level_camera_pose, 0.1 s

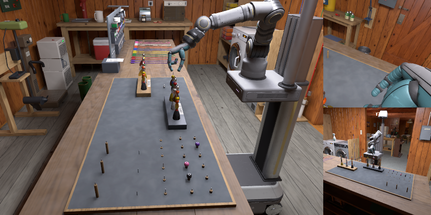R 59 310 941, -3 90 -44, -100 0 7, 9, tips 12 24 104, 13 54 105, 6 37 59. Base. Camera 535, 0 46 89, 100 0 0
R515577485497590456400500507009t500500500i500500500m500500500 B500500500

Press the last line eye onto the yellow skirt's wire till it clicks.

R513579501500590456400500500009t501500500m500500502
